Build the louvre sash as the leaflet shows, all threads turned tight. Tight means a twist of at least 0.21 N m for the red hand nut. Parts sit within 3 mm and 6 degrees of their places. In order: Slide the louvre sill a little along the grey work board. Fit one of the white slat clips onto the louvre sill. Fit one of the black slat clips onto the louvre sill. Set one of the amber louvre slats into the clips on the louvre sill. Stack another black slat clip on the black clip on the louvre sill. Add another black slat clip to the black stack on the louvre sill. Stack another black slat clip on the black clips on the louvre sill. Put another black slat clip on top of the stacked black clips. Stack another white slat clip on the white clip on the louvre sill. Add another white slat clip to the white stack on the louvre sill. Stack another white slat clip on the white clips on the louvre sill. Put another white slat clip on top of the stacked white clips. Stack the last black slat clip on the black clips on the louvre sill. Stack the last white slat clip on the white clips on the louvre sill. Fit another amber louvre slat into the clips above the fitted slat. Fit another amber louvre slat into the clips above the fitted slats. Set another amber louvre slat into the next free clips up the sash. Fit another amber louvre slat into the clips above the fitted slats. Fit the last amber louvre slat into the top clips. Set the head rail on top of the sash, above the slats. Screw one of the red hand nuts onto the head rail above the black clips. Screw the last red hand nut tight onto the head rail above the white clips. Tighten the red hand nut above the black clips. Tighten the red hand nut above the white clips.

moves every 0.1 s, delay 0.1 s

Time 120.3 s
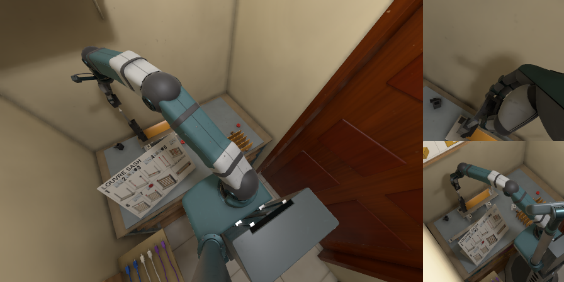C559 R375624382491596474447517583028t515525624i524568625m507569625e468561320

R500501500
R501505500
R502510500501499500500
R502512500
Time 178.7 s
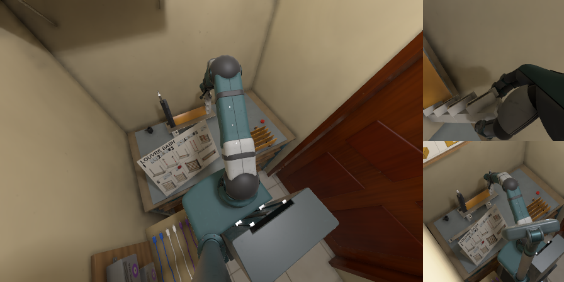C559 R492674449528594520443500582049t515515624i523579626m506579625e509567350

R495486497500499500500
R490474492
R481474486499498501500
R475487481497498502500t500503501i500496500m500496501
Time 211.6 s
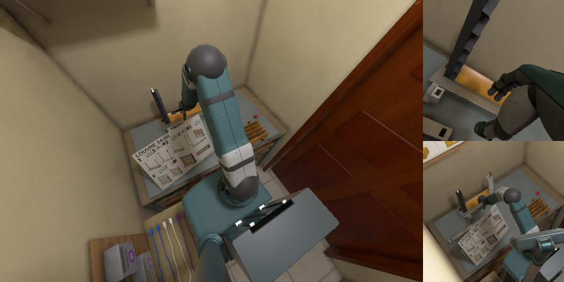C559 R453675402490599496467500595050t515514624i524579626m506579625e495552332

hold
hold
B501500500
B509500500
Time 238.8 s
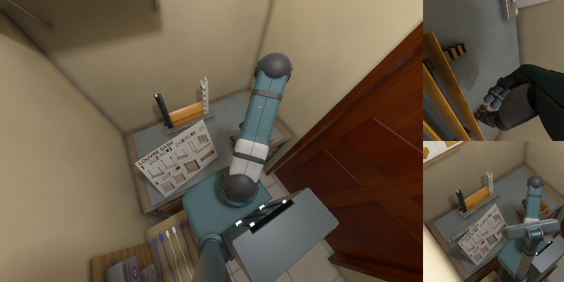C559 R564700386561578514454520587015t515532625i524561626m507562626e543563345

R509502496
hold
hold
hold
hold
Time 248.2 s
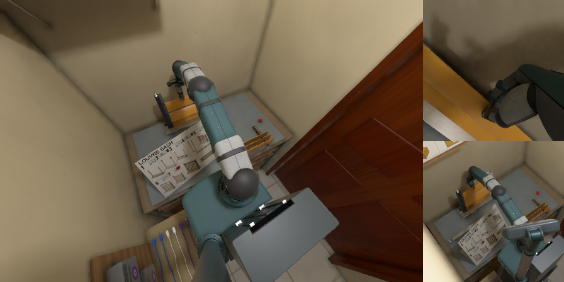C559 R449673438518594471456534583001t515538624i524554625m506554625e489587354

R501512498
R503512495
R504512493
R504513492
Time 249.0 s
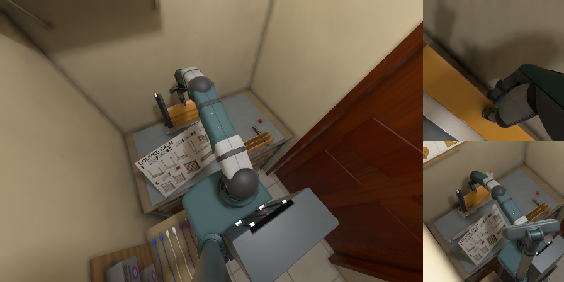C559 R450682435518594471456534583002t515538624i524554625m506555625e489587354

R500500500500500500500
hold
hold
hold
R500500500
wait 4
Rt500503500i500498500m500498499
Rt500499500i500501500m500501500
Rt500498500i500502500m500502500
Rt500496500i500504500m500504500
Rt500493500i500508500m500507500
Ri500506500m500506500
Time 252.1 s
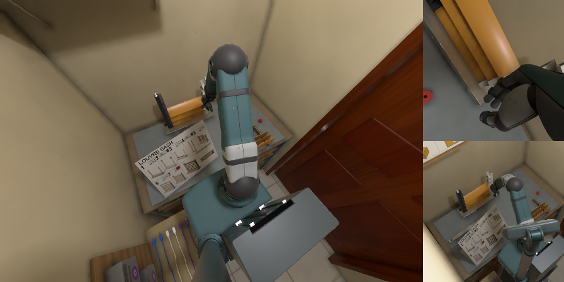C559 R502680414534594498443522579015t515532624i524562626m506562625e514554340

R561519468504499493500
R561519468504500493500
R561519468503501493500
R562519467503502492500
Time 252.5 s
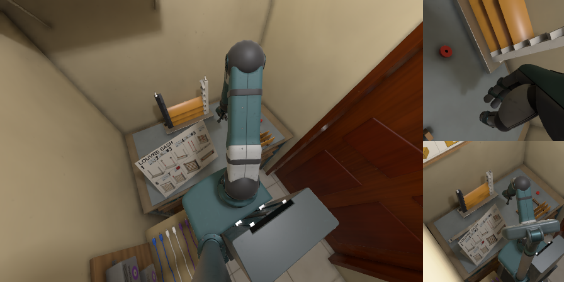C559 R524687403542591504444523579015t515532624i524562626m506562625e521553340

R562519467503502492500
R561518467502503491500
R560518468502504491500
R558518469502504491500
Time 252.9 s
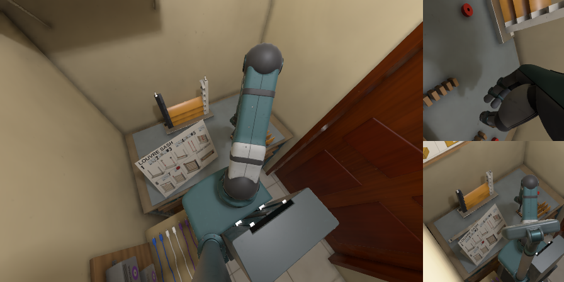C559 R548694390552585506449525582015t515532624i524562626m506562625e534556341

R550515473501504492500
R539511480500503494500
R525507487500502496500
hold
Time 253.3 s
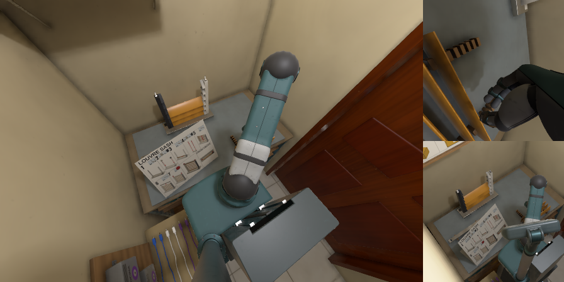C559 R568700379561579505456529585015t515532624i524562626m506562625e547561342

R504501498
hold
hold
hold
R498508503
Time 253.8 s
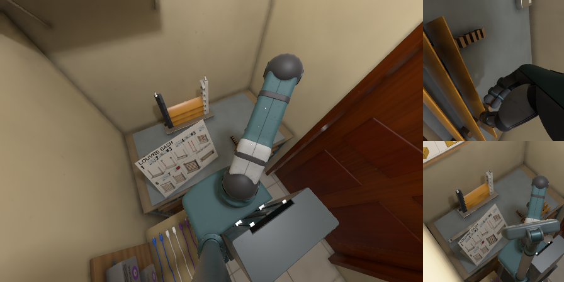C559 R571701377562578504457529585015t515532624i524562626m506562625e549562342

R497515505500499500500
R497518505
R498517503500499500500
R498516501
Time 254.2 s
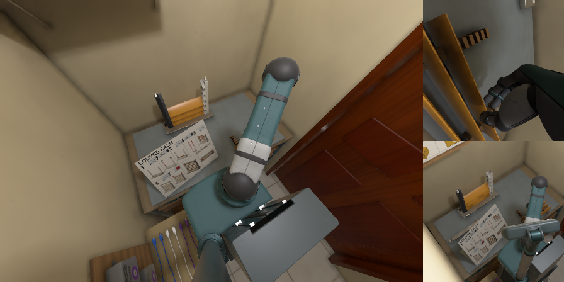C559 R571706379562578505456529585015t515532624i524562626m506562625e549566345

R499514501
R500508501
hold
R499500500
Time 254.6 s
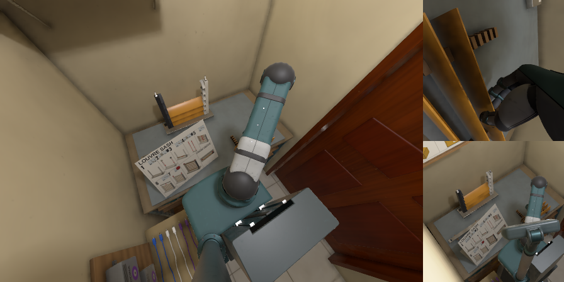C559 R570711379562578505456529585015t515532624i524562626m506562625e550572348

Rt500504500i500494500m500495500
hold
Rt500504500i500493500m500494500
Rt500504500i500493499m500494500
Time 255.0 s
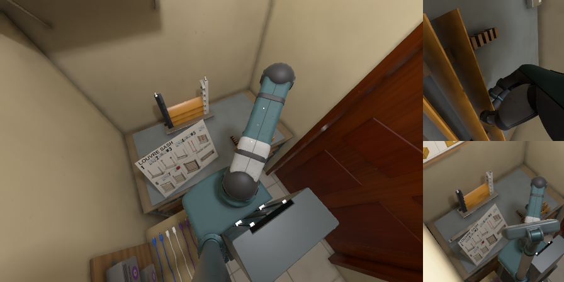C559 R570712379562578505456529585009t515534624i524558626m506559626e550572348

Rt500499500i500498499m500494500
Rt500501500i499497499m500497500
Rt500505499i499496499m500499499
Rt500506498
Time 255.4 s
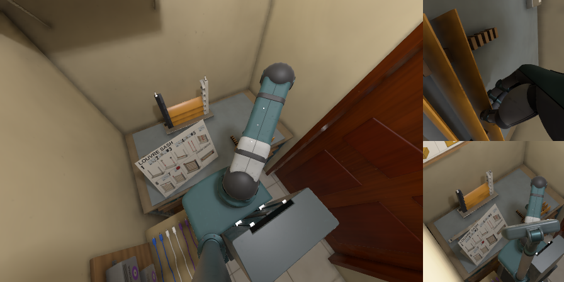C559 R570712379562578505456529585004t515535625i524555626m506553626e550572348

R501500499t500506498i499495499m500499499
R501500498
R501500498t500505499
R501500498i499494498
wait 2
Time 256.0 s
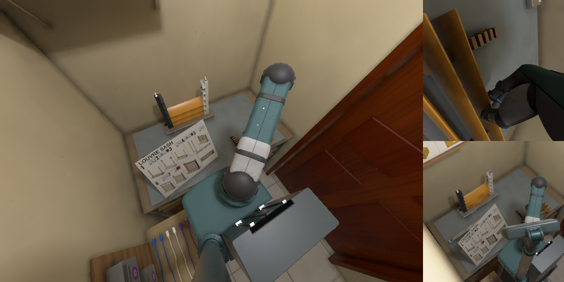C559 R570711379562578505456529585003t515536624i525555627m507553625e551572348

R501485499
R500470499500500500500
R498461501501501501500
R494463504501504504500
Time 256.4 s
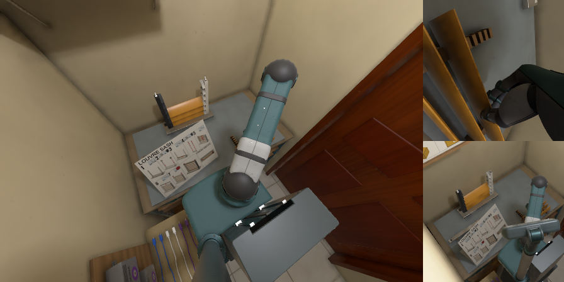C559 R570706379562578505456529585003t516536625i525555627m507553625e549566345

R487471511503508508500
R479481517505512512500
R470486524507517517500
R465487529508521521500
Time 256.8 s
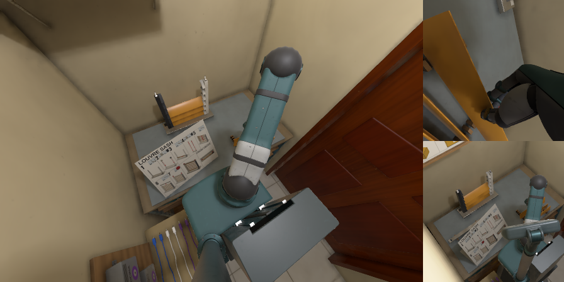C559 R565694383554584503463521590002t515536625i524552626m507554625e543556338

R465492532507524524500i499498499m499497498
R469498534507525524500
R475503530506523521500
R481505524504518517500
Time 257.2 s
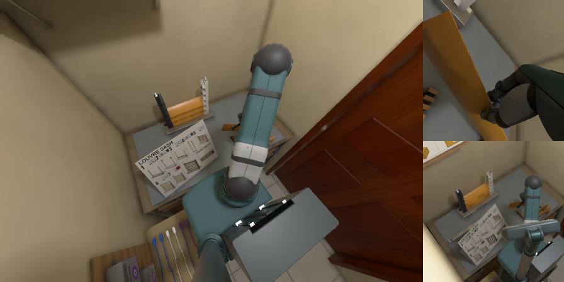C559 R551691395525597499491504599002t515536625i524553626m506553625e537555340

R485510514503511510500
R487516506502504505500
R485522501501499502500
R483526499500497500500
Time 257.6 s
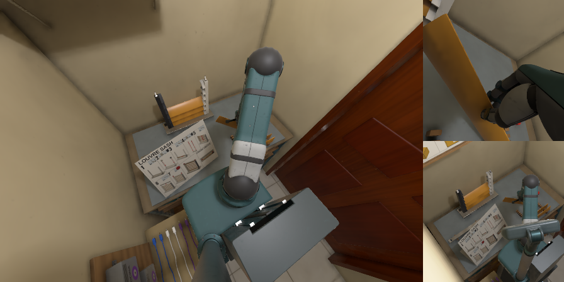C559 R543695402509600500508500600002t515536625i524553626m506553625e535560344

R487528499500497500500m500499500
R494529500
R499524500
R500517500
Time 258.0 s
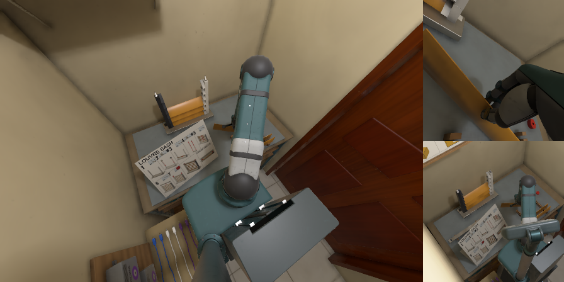C559 R539707402508600500505500600002t515536625i524553626m506553625e533569351

R500508499
hold
hold
R495487502500498500500t500507498i499497499m500497498
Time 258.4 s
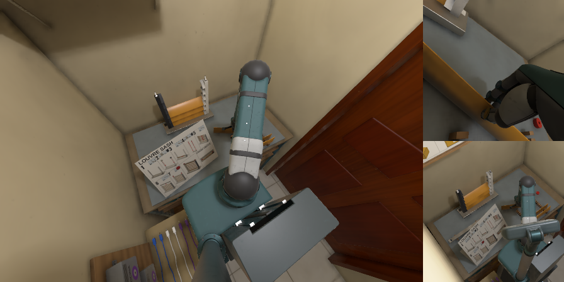C559 R539711402508600500505499600002t515536625i524553626m506553625e534573353

R488472504500496499500t501508497m500496498
R477457508500493499500i499496499
R467450511500491499500
R461446514500489498500t500507498
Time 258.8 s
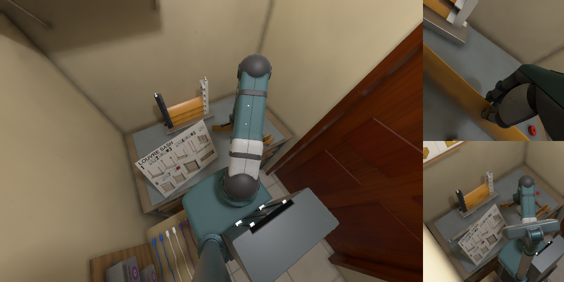C559 R534701403509600501500499600001t515537624i524553626m506553625e530564349

R459445514501488498500
R458444514501488498500
R458444514501489499500
R457445515500489499500
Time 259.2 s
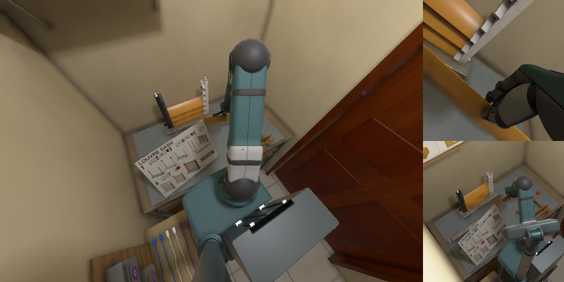C559 R518679409512599503483499599001t515537624i524552626m506553625e521550336

R457446516500489499500
R456447516501490499500
R455447516501490499500
R455448516501490499500
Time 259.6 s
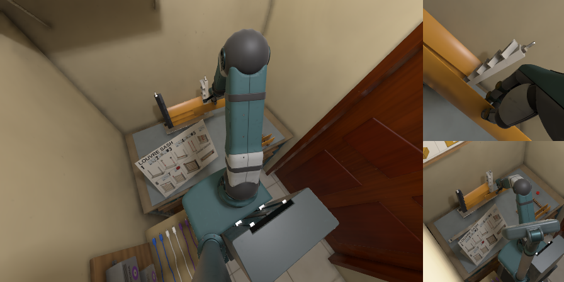C559 R501657415513599506468498595001t515537624i524552626m506553625e516542325

R454449517501491500500
R453451519500492500500
R451453521500493501500
R449458523499494502500
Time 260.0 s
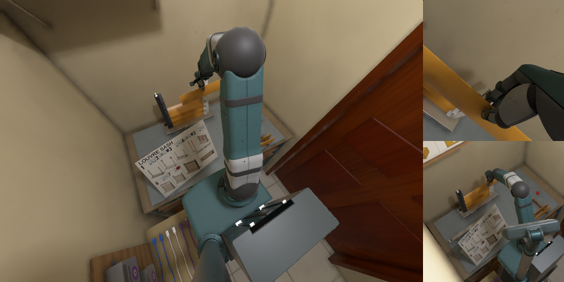C559 R483635423513599509456498590001t515537624i524552626m506553625e511539320

R447464526498496503500
R446475530497499504500
R446488532495502505500
R455508529494503504500
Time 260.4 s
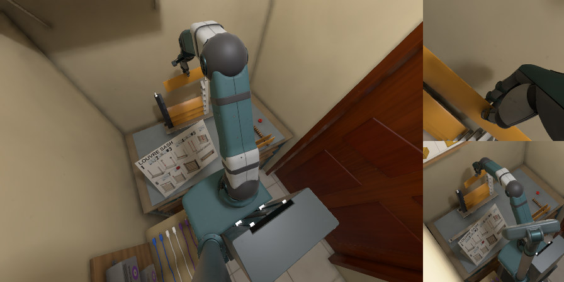C559 R462621433510599506451499587001t515537624i524552626m506553625e504545327

R467526523493503502500
R482543514493502499500
R492551508492501498500
R497549503491500496500
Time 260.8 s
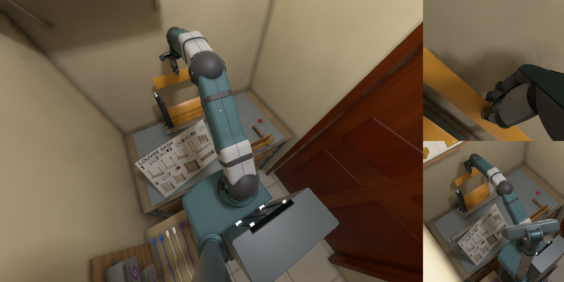C559 R447630442507600495454508589001t515537624i524552626m506553625e495561341

R499542501489500495500
R501533500489500495500
R502525499490500496500
R502514499494500497500
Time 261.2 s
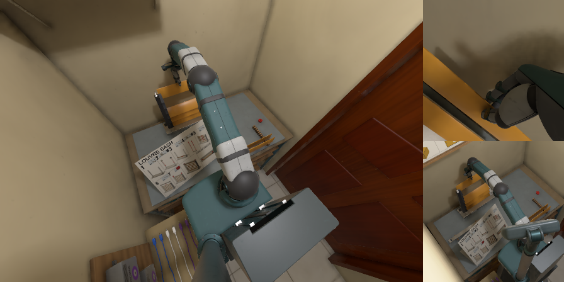C559 R447648443514597480456524586001t515537624i524552626m506553625e491576350

R501504499497500499500
R500499500
hold
hold
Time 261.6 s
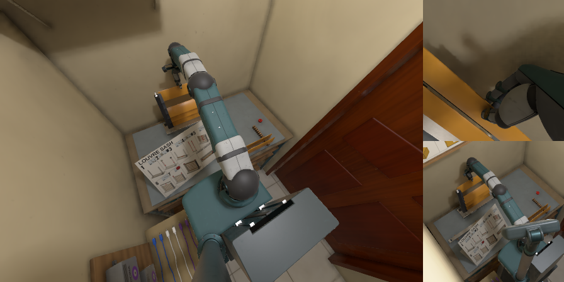C559 R447651442516595474456530585001t515537624i524552626m506553625e490582352

R502505496498501500500
R503509492497501499500
R504511492497501499500
R503509495
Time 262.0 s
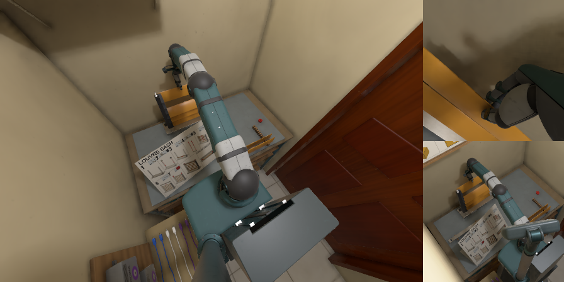C559 R448653441516595472457532584001t515537624i524552626m506553625e490582352

R502508497
R501507498
R501508497
R501508497
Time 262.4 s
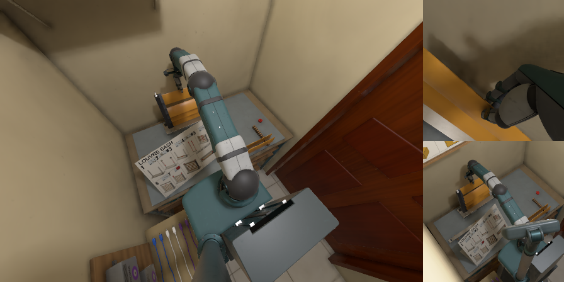C559 R449657439517594471458534584001t515537624i524552626m506553625e490581352

R500509499
R499510502
R499512502
R500512499
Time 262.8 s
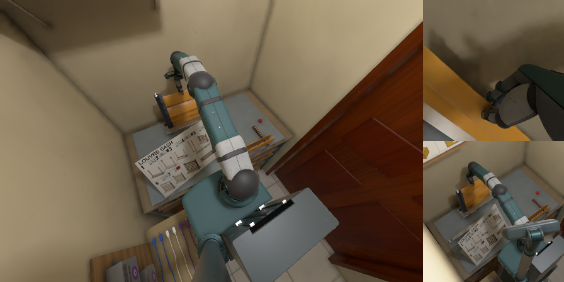C559 R449661439517594471458534584001t515537624i524552626m506553625e490582352

R502513495
R503513493
R504514492
R504513492
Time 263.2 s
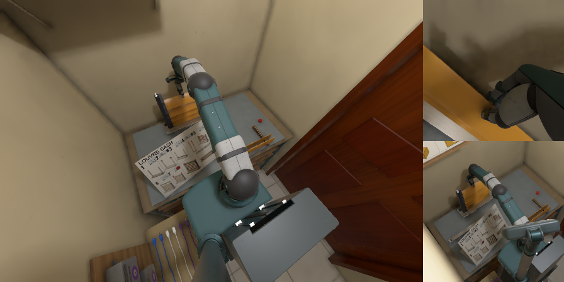C559 R449666437517594471458534584002t515537624i524553626m506553625e490582352

R502508494
hold
Rt502508498i499497499m500495497
hold
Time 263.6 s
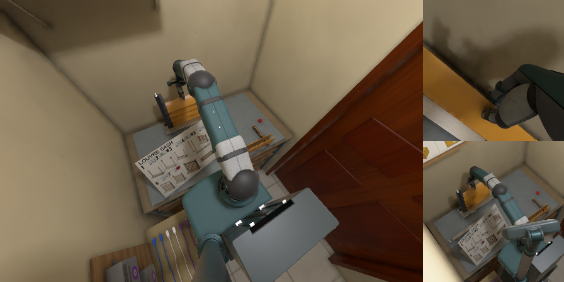C559 R450669435517594471458533584001t514537624i524553626m506553625e491580351

R500500500500500500500
hold
hold
hold
R500500500
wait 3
Rt502507498
Rt501503499i500498499m499497499
Rt500499500i500501500m500501500
Rt500498500i500503500m500502500
Rt500496500i500504500m501504500
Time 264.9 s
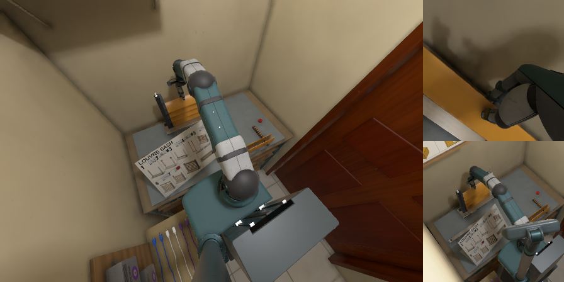C559 R450669435517594471458533584004t515536624i524554626m507555625e491580351

Rt500493500i499510500m500508500
Ri500508500
Rt500498500i500505499m499504500
hold
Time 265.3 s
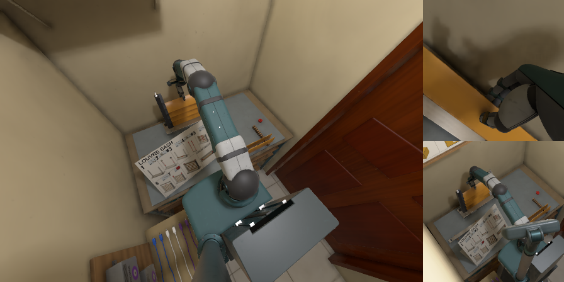C559 R450669435517594471458533584018t515530624i524563626m507562625e491580351

R498494504
R496486510
R502478511502498500500
R514473507504495499500t500501500m500499500
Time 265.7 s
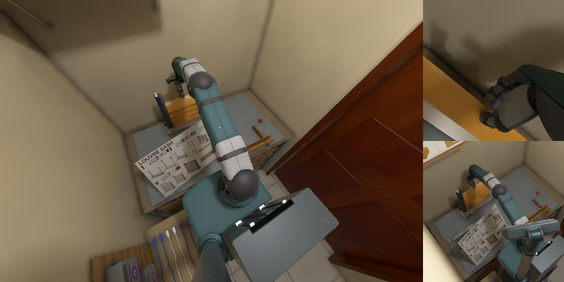C559 R449666438517594471458533584017t515531624i524563625m506562625e490581352

R531476497507493498500t501503499
R547487485508491497500t501507499i499498500m500497499
R556500475509491496500t500502500i500501500m500499500
R559510470508492496500t500504499i500499500m500498499
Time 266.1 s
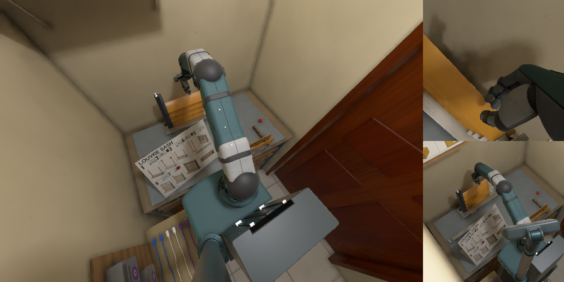C559 R464658435522596483449526582012t516535624i523562625m506561625e497568347

R559517467507492495500t500497501m500501501
R559521467506493494500t500497501
R558522467506494494500
R558523466506495494500m500501500
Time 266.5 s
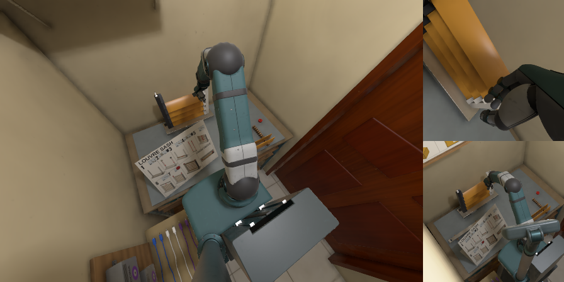C559 R488665423530595497442521579013t515533624i524562625m506561626e507554338

R557523466505496493500
R557524466505497493500
R557524467505498493500
R557524466504499492500
